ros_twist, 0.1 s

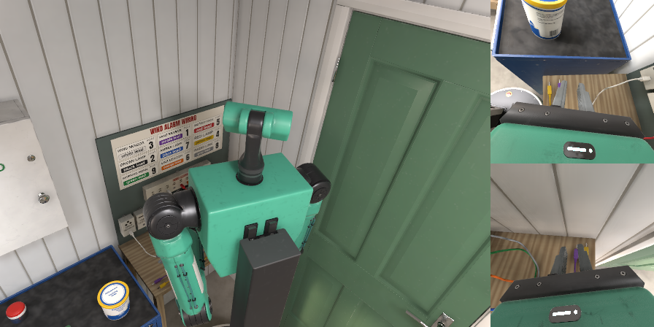R 527 -288 90, 32 -64 -70, -84 -53 10, 22. L 339 246 140, 0 69 -72, 99 10 10, 22. Base. Camera -586 339 1342, 72 -36 -59, -39 -92 9

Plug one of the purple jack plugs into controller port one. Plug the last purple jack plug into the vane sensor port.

right_twist: {linear: {x: -0.014, y: -0.021, z: -0.065}, angular: {x: 0.21, y: -0.10, z: -0.64}}
right_gripper: {position: 0.022}
left_twist: {linear: {x: -0.061, y: 0.039, z: -0.156}, angular: {x: -0.04, y: 0.11, z: 0.50}}
left_gripper: {position: 0.022}
cmd_vel: {linear: {x: 0.000, y: 0.000}, angular: {z: 0.00}}
